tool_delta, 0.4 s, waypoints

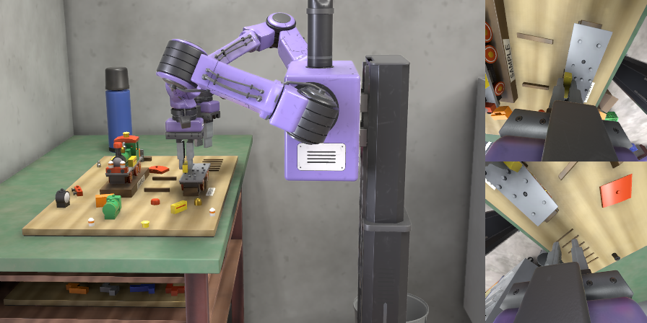R -122 420 1946, 0 100 0, -82 0 57, 23. L -160 444 1787, 0 100 0, 100 0 -7, 12. Base. Camera 526, 0 24 97, 100 2 0

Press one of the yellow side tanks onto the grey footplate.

R500500500 L500500518500500500488 B500500500
